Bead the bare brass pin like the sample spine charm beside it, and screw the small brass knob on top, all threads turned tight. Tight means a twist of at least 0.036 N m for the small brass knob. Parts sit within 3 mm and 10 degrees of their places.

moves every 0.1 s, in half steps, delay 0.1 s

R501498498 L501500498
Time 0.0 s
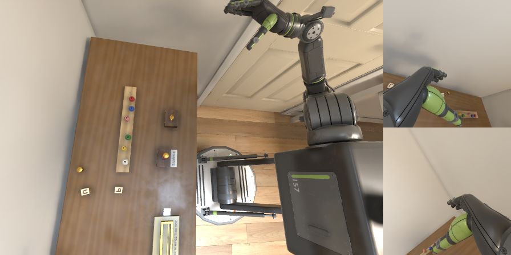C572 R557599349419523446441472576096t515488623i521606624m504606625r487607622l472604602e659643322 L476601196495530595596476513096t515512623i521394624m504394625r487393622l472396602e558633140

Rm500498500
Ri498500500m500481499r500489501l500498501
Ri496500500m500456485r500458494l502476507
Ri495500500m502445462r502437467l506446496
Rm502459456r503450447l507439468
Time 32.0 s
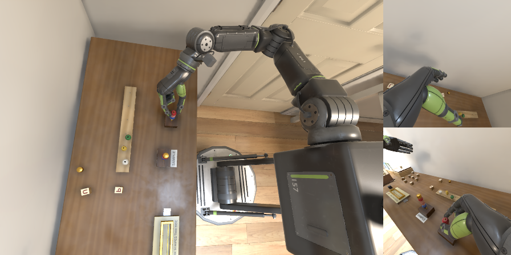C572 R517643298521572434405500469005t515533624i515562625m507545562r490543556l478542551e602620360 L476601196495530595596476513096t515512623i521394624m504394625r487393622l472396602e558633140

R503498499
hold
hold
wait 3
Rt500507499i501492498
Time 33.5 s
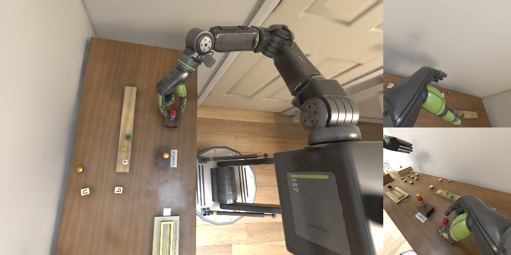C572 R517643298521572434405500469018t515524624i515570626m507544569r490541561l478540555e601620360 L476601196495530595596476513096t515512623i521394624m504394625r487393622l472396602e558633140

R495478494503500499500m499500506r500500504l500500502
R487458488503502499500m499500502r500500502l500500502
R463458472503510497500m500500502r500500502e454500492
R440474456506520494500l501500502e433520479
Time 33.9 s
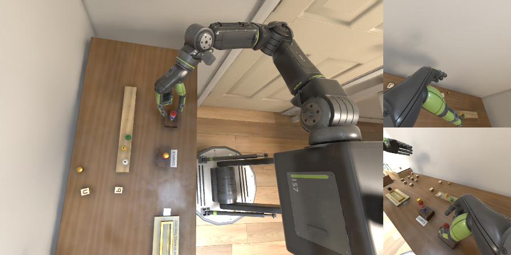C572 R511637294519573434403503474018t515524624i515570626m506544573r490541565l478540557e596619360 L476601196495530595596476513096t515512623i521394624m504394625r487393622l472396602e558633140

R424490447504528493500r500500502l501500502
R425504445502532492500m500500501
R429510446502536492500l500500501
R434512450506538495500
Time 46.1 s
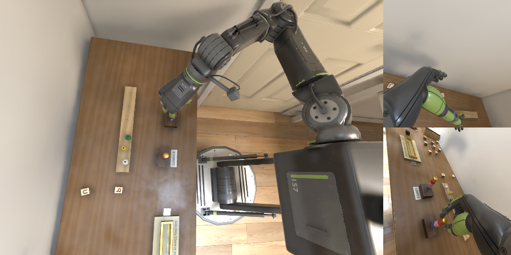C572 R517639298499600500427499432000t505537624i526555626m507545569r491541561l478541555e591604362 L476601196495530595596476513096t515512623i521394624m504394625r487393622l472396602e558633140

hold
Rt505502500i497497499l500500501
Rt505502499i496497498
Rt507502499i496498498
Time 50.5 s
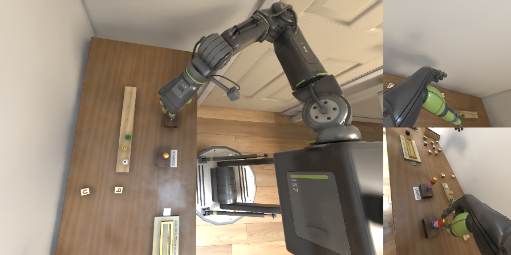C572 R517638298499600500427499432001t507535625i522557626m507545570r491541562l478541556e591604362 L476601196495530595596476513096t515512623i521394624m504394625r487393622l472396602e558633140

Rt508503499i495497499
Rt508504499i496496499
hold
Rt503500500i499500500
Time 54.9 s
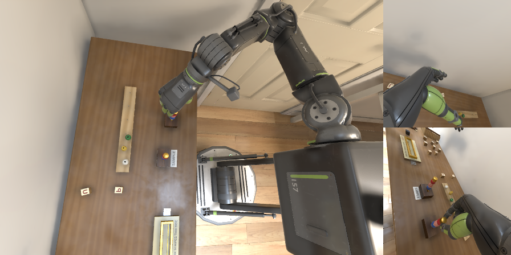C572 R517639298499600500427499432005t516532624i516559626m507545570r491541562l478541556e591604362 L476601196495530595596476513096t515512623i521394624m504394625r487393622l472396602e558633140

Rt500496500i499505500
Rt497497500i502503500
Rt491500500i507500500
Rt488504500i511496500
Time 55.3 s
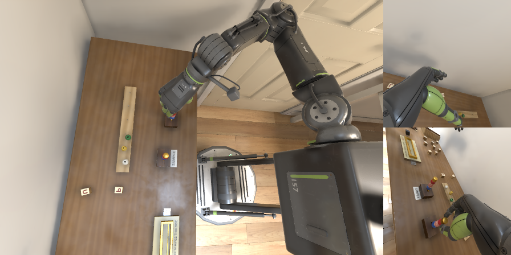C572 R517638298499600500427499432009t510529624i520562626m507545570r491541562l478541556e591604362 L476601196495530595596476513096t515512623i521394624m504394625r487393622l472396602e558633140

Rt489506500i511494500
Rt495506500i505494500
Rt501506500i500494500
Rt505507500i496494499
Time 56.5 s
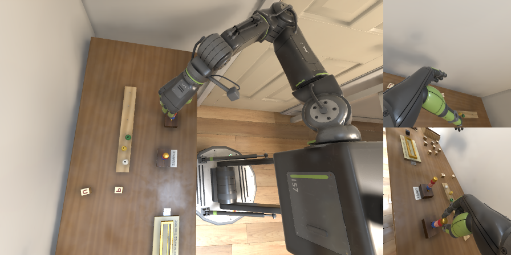C572 R517639298499600500427499432004t511533625i519558626m507545570r491541562l478541556e591604362 L476601196495530595596476513096t515512623i521394624m504394625r487393622l472396602e558633140

Rt506505499
Rt504500500i499500500
Rt502498500i499502500
Rt501496499i499504499
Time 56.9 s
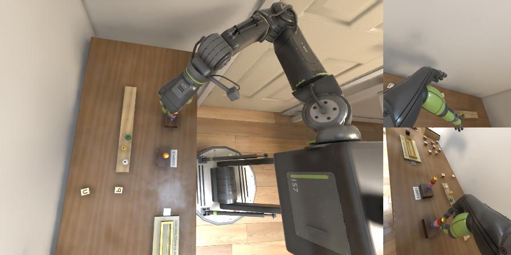C572 R517638298499600500427499432006t516532625i516560626m507545570r491541562l478541556e591604362 L476601196495530595596476513096t515512623i521394624m504394625r487393622l472396602e558633140

Rt499496499i501504499
Rt494498500i505502500
Rt489502500i510498500
Rt487506500i511495500
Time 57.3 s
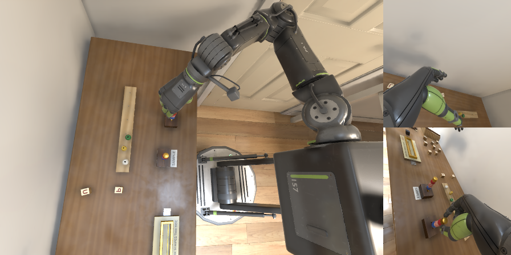C572 R517638298499600500427499432010t510529625i521562626m507545570r491541562l478541556e591604362 L476601196495530595596476513096t515512623i521394624m504394625r487393622l472396602e558633140

Rt492507500i507494500
Rt498507500i501494500
Rt504507499i497493499
Rt505506500i496494499
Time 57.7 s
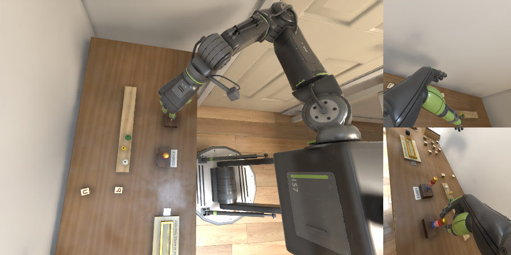C572 R517638298499600500427499432000t504537625i526555626m507545570r491541562l478541556e591604362 L476601196495530595596476513096t515512623i521394624m504394625r487393622l472396602e558633140

Rt505503500
Rt505502500i497497499
Rt506502499
Rt506501499i496498498
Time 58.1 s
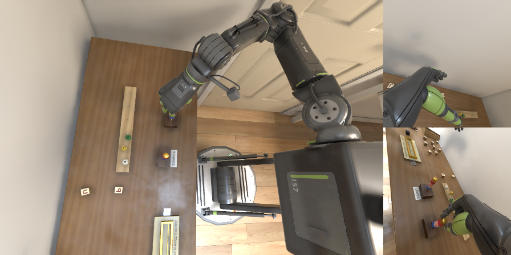C572 R517638298499600500427499432000t506536625i524556626m507545570r491541562l478541556e591604362 L476601196495530595596476513096t515512623i521394624m504394625r487393622l472396602e558633140

Rt507502499i495498498
Rt508503499i495497498
Rt508504499i496497499
Rt507504499i497496499
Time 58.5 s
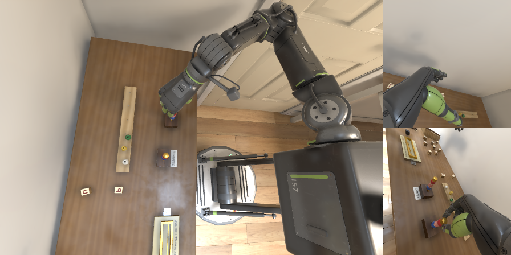C572 R517639298499600500427499432004t513533625i517559626m507545570r491541562l478541556e591604362 L476601196495530595596476513096t515512623i521394624m504394625r487393622l472396602e558633140

hold
Rt503499500i499501500
Rt501496500i499504500
Rt500496500
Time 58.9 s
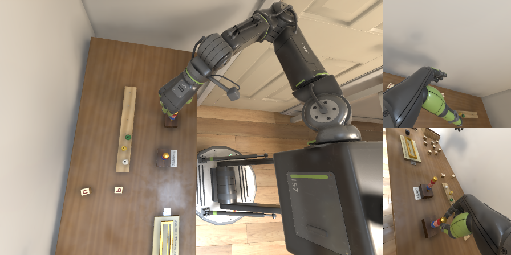C572 R517639298499600500427499432006t516531625i516560626m507545570r491541562l478541556e591604362 L476601196495530595596476513096t515512623i521394624m504394625r487393622l472396602e558633140

Rt496497500i503503500
Rt491500500i508500500
Rt488504500i512496500
Rt489506500i510494500
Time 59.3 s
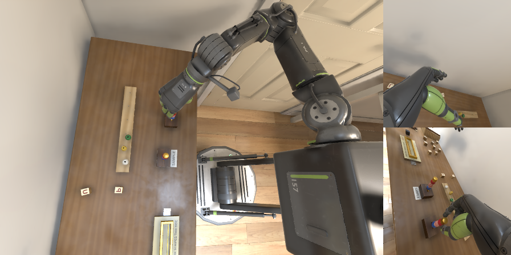C572 R517638298499600500427499432009t508530625i523561626m507545570r491541562l478541556e591604362 L476601196495530595596476513096t515512623i521394624m504394625r487393622l472396602e558633140

Rt496507499i504494499
Rt501507499i498494499
Rt505507499i495494499
Rt505504500
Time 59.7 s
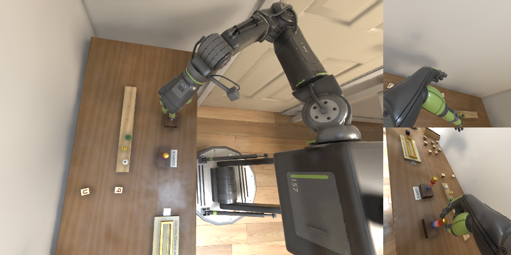C572 R517638298499600500427499432000t504537624i526555626m507545570r491541562l478541556e591604362 L476601196495530595596476513096t515512623i521394624m504394625r487393622l472396602e558633140

Rt505502500
Ri498497499
Rt506502499i497498498
Rt507502499i496498498
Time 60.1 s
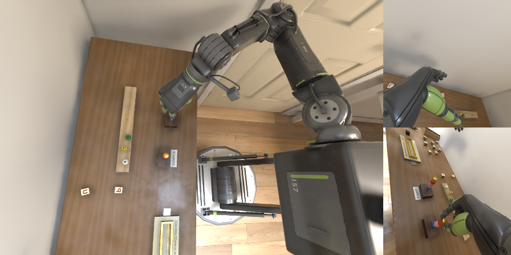C572 R517638298499600500427499432000t506535625i523556626m507545570r491541562l478541556e591604362 L476601196495530595596476513096t515512623i521394624m504394625r487393622l472396602e558633140

Rt508502499i495498499
Rt508503499i495497499
Rt508504499i496496499
hold
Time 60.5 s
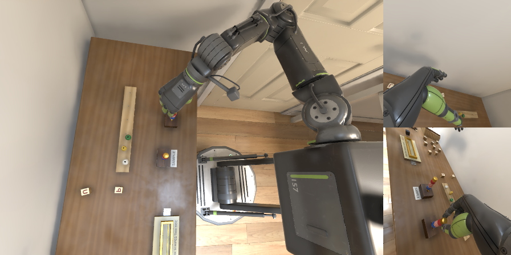C572 R517639298499600500427499432004t514533625i517559626m507545570r491541562l478541556e591604362 L476601196495530595596476513096t515512623i521394624m504394625r487393622l472396602e558633140

Rt503500500i499500500
Rt501497500i499503500
Rt501495500i499504500
Rt498496499i501503499
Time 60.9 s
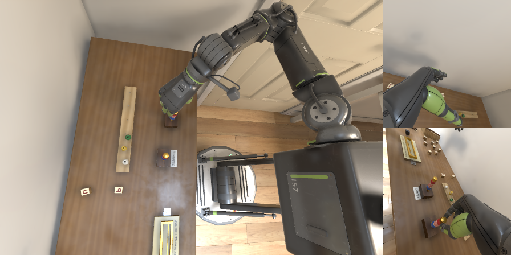C572 R517639298499600500427499432009t516529625i515562626m507545570r491541562l478541556e591604362 L476601196495530595596476513096t515512623i521394624m504394625r487393622l472396602e558633140

Rt493499500i506501500
Rt488503500i510498500
Rt488506500i511495500
Rt493507500i506494500
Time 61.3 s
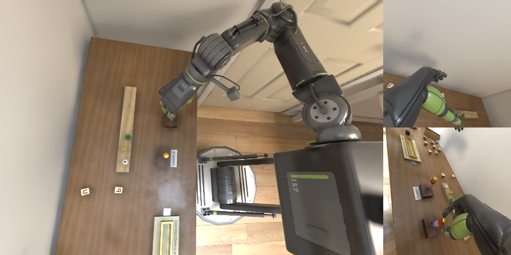C572 R517639298499600500427499432005t503532625i527559626m507545570r491541562l478541556e591604362 L476601196495530595596476513096t515512623i521394624m504394625r487393622l472396602e558633140

Rt500507499i501494499
Rt505507500i497493499
Rt506506500i496494499
Rt505503500i497496499
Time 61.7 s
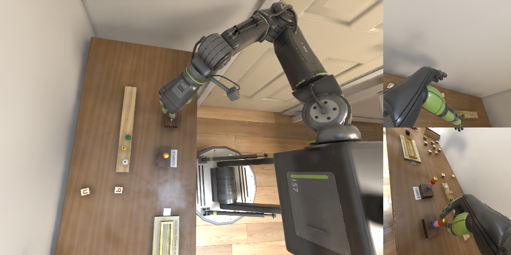C572 R517638298499600500427499432000t505538625i525555626m507545570r491541562l478541556e591604362 L476601196495530595596476513096t515512623i521394624m504394625r487393622l472396602e558633140

Ri497497499
Rt506501499i497498498
Rt507501499i496498498
Rt507502499i495498498
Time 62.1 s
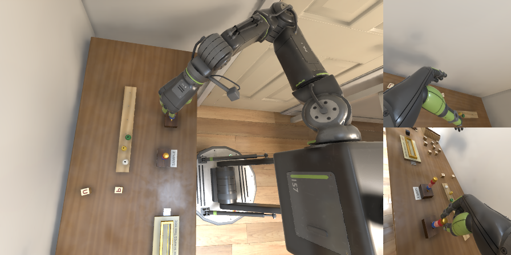C572 R517639298499600500427499432001t507535625i523557626m507545570r491541562l478541556e591604362 L476601196495530595596476513096t515512623i521394624m504394625r487393622l472396602e558633140

Rt508503499i495497499
Rt507504499i495496499
Rt507504499
hold
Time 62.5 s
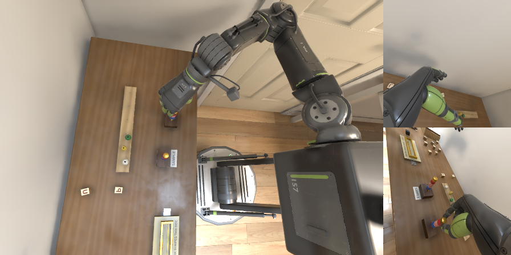C572 R517639298499600500427499432004t514533625i516559626m507545570r491541562l478541556e591604362 L476601196495530595596476513096t515512623i521394624m504394625r487393622l472396602e558633140

Rt502498500i499501500
Rt501496500i500505500
Rt500496500
Rt495498500i504503500
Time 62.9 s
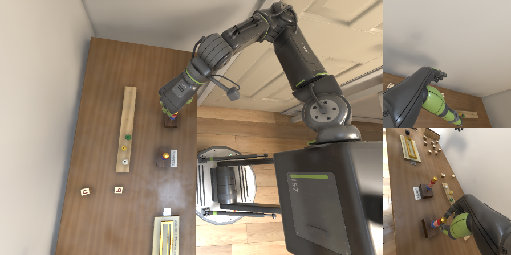C572 R517639298499600500427499432009t516530625i516562626m507545570r491541562l478541556e591604362 L476601196495530595596476513096t515512623i521394624m504394625r487393622l472396602e558633140

Rt490501500i509499500
Rt487505500i511495500
Rt491507499i509493499
Rt497507499i503494499
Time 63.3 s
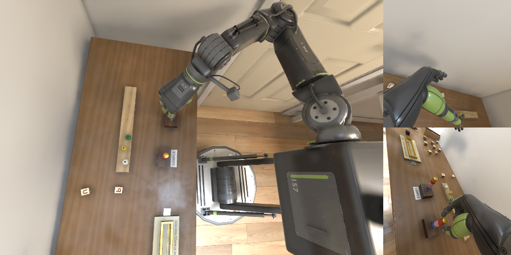C572 R517639298499600500427499432002t503534625i528557626m507545570r491541562l478541556e591604362 L476601196495530595596476513096t515512623i521394624m504394625r487393622l472396602e558633140

Rt503507499i498494499
Rt505506499i496494499
Rt505503500i496496500
hold
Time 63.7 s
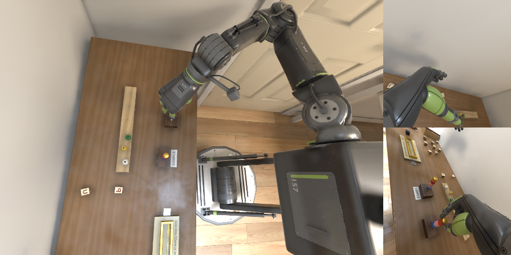C572 R517638298499600500427499432000t505538624i526555626m507545570r491541562l478541556e591604362 L476601196495530595596476513096t515512623i521394624m504394625r487393622l472396602e558633140

Rt505502500i497497499
Rt506502499i496497498
Rt507502499i495498498
Rt508502499i495497498
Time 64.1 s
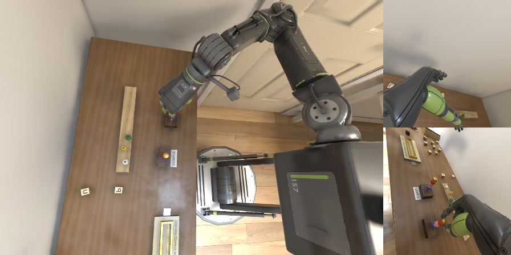C572 R517638298499600500427499432002t507534624i522557626m507545570r491541562l478541556e591604362 L476601196495530595596476513096t515512623i521394624m504394625r487393622l472396602e558633140

Rt508503499i495497498
Rt507504499i497496499
Rt506505499
Rt503500500i499500500
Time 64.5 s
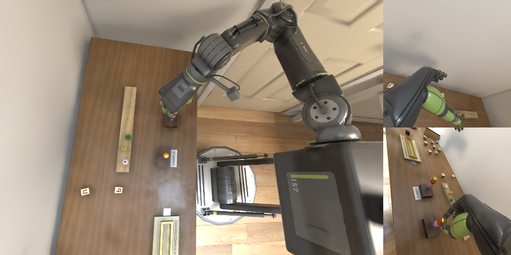C572 R517638298499600500427499432004t515533625i516559626m507545570r491541562l478541556e591604362 L476601196495530595596476513096t515512623i521394624m504394625r487393622l472396602e558633140

Rt502497500i499504500
Rt501496500i499504500
Rt497497500i502503500
Rt491499500i507500500
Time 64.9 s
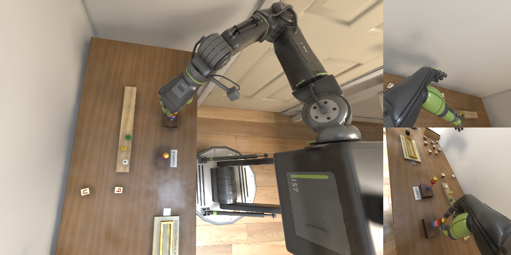C572 R517639298499600500427499432010t515529625i517562626m507545570r491541562l478541556e591604362 L476601196495530595596476513096t515512623i521394624m504394625r487393622l472396602e558633140

Rt487503500i511497500
Rt489506500i511495500
Rt495507499i505494499
Rt501507499i499494499
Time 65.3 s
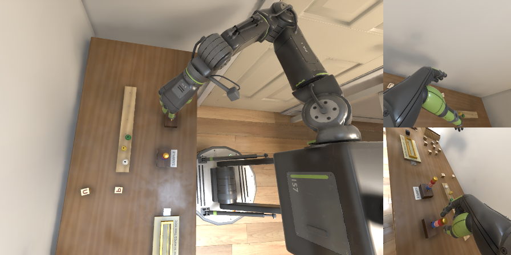C572 R517639298499600500427499432001t503535624i528557626m507545570r491541562l478541556e591604362 L476601196495530595596476513096t515512623i521394624m504394625r487393622l472396602e558633140

Rt505507499i496493499
Rt505504500i496495499
hold
Rt505502500i497497499
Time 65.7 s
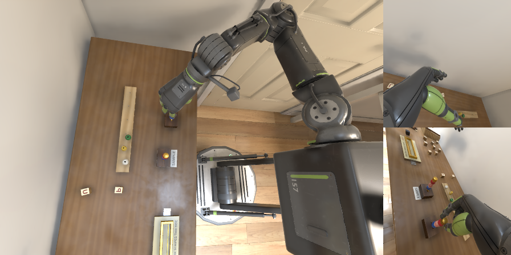C572 R517638298499600500427499432000t505537624i525555626m507545570r491541562l478541556e591604362 L476601196495530595596476513096t515512623i521394624m504394625r487393622l472396602e558633140

Rt506502500i497498499
Rt507502499i496498499
Rt508502499i496498498
Rt508503499i495497499
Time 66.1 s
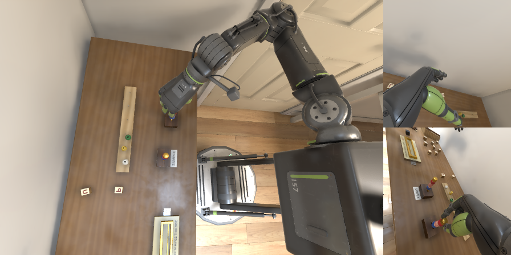C572 R517638298499600500427499432003t510533625i520558626m507545570r491541562l478541556e591604362 L476601196495530595596476513096t515512623i521394624m504394625r487393622l472396602e558633140

Rt508504499i496496499
hold
Rt503500499i498500499
Rt502498499i499502499
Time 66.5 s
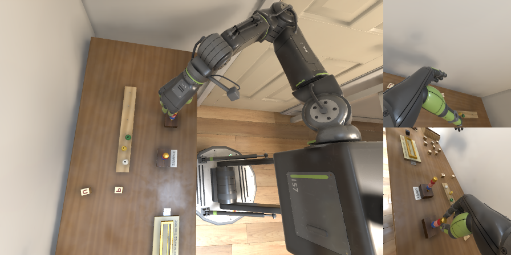C572 R517638298499600500427499432005t515532625i516559626m507545570r491541562l478541556e591604362 L476601196495530595596476513096t515512623i521394624m504394625r487393622l472396602e558633140

Rt502496500i499504500
Rt499496500i500504500
Rt494498500i505502500
Rt489502500i510498500
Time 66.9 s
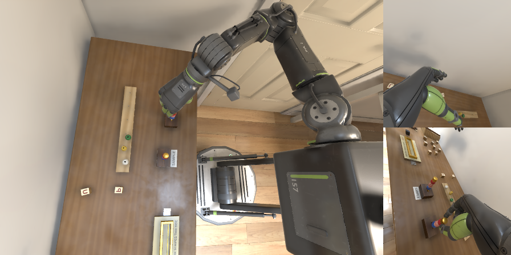C572 R517639298499600500427499432010t514529624i517563626m507545570r491541562l478541556e591604362 L476601196495530595596476513096t515512623i521394624m504394625r487393622l472396602e558633140

Rt488506500i512495500
Rt492507500i507494500
Rt498507500i501494499
Rt503507500i497494499
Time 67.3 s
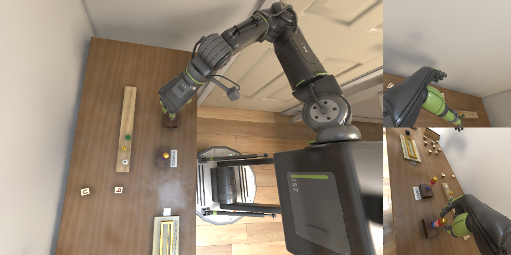C572 R517639298499600500427499432000t503536625i527556626m507545570r491541562l478541556e591604362 L476601196495530595596476513096t515512623i521394624m504394625r487393622l472396602e558633140

Rt505506500i496494499
Rt505503500
Rt505502499i497497499
Rt506502499
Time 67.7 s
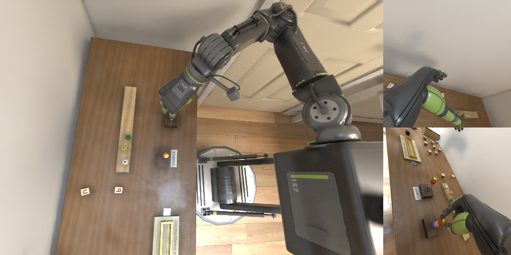C572 R517638298499600500427499432000t506536625i524555626m507545570r491541562l478541556e591604362 L476601196495530595596476513096t515512623i521394624m504394625r487393622l472396602e558633140

Rt506502499i496498498
Rt507502499i496498498
Rt508503499i495497498
Rt508503499i495497499
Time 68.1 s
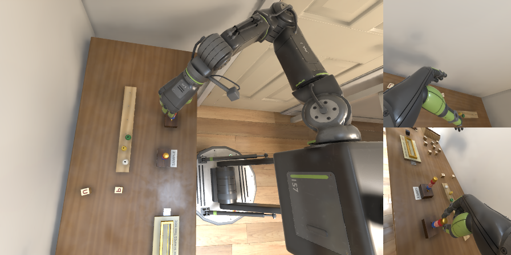C572 R517639298499600500427499432003t510533625i520558626m507545570r491541562l478541556e591604362 L476601196495530595596476513096t515512623i521394624m504394625r487393622l472396602e558633140

Rt507504499
hold
Rt502499500i499501500
Rt501496500i499504500
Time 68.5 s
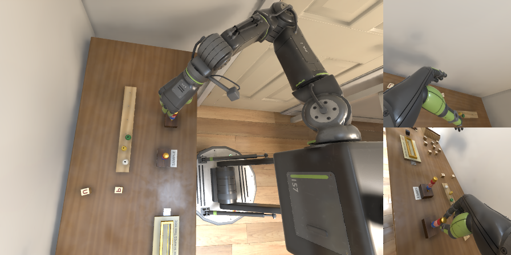C572 R517639298499600500427499432005t516532625i516559626m507545570r491541562l478541556e591604362 L476601196495530595596476513096t515512623i521394624m504394625r487393622l472396602e558633140

Rt500496500i499504500
Rt496497500i503503500
Rt491501500i508500500
Rt488504500i512496500
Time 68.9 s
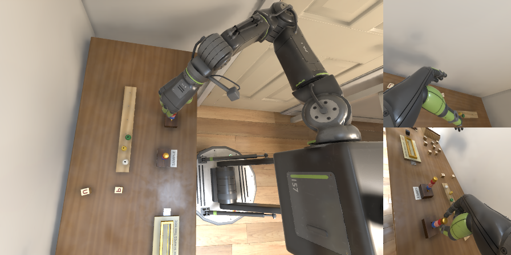C572 R517638298499600500427499432009t510529625i521562626m507545570r491541562l478541556e591604362 L476601196495530595596476513096t515512623i521394624m504394625r487393622l472396602e558633140

Rt489506500i510494500
Rt496507499i504494499
Rt502507499i499494499
Rt505507499i495494499
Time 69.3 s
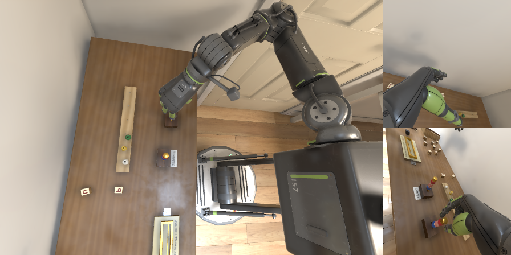C572 R517638298499600500427499432000t504537624i527556626m507545570r491541562l478541556e591604362 L476601196495530595596476513096t515512623i521394624m504394625r487393622l472396602e558633140

Rt505503500
hold
Rt505502500i497497499
Rt506502499
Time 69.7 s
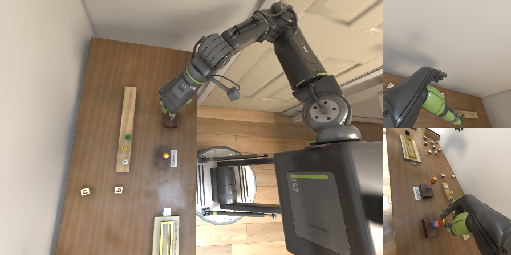C572 R517638298499600500427499432000t505536625i524555626m507545570r491541562l478541556e591604362 L476601196495530595596476513096t515512623i521394624m504394625r487393622l472396602e558633140

Rt507502499i496498498
Rt508502499i495498498
Rt508503499i495497498
Rt508504499i496496499
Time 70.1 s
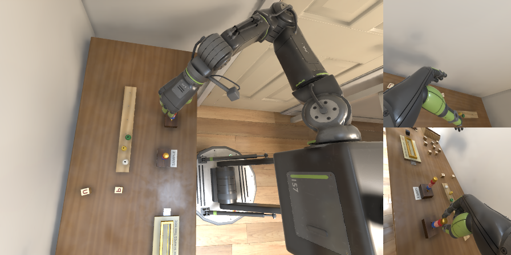C572 R517639298499600500427499432004t512533625i518558626m507545570r491541562l478541556e591604362 L476601196495530595596476513096t515512623i521394624m504394625r487393622l472396602e558633140

hold
Rt503500500i499500500
Rt501497500i499503500
Rt501496500i499505500
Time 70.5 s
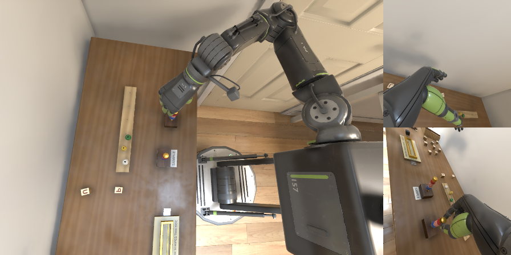C572 R517638298499600500427499432007t516531625i515560626m507545570r491541562l478541556e591604362 L476601196495530595596476513096t515512623i521394624m504394625r487393622l472396602e558633140

Rt498497500i501504500
Rt493499500i506501500
Rt489503500i511497500
Rt488506500i511494500
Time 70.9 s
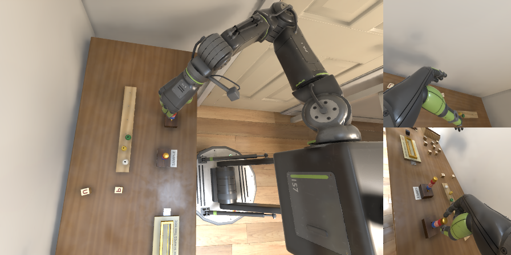C572 R517639298499600500427499432009t509529625i522562626m507545570r491541562l478541556e591604362 L476601196495530595596476513096t515512623i521394624m504394625r487393622l472396602e558633140

Rt493507499i506494499
Rt499507499i500494499
Rt505506499i497494499
Rt505505500i496494499
